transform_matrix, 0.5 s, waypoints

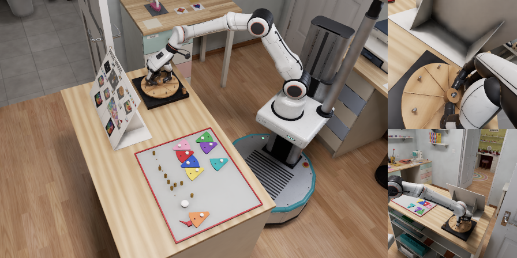R 399 -607 43, 3 3 -100, 92 -40 2, 18, tips 25 38 155, 25 91 157, 9 64 89, -14 61 79, -31 59 72. Base. Camera 1360 394 1267, -52 -40 -75, -65 75 5
matrix: 0.394 0.918 0.033 0.399 0.918 -0.395 0.028 -0.607 0.038 0.019 -0.999 0.043; gripper: 0.018; thumb: 0.025 0.038 0.155; index: 0.025 0.091 0.157; middle: 0.009 0.064 0.089; ring: -0.014 0.061 0.079; little: -0.031 0.059 0.072
base: 0.000 0.000 0.000

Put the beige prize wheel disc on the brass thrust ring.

matrix: 0.432 0.901 0.029 0.412 0.901 -0.433 0.022 -0.584 0.033 0.017 -0.999 0.063; gripper: 0.022; thumb: 0.025 0.037 0.154; index: 0.025 0.096 0.157; middle: 0.009 0.063 0.094; ring: -0.014 0.060 0.081; little: -0.031 0.058 0.074
